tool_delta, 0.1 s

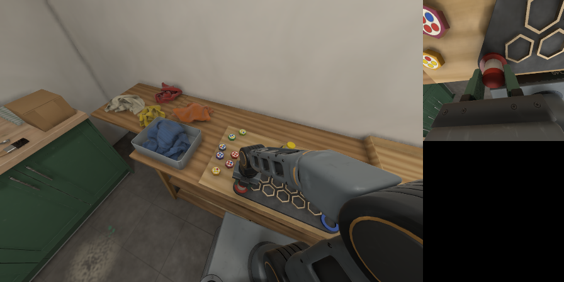R 134 562 253, 0 100 -1, 93 -1 -36, 39. Base. Camera 635, 0 76 65, 100 0 0

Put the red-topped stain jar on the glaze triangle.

R500500504500500500494 B500500500
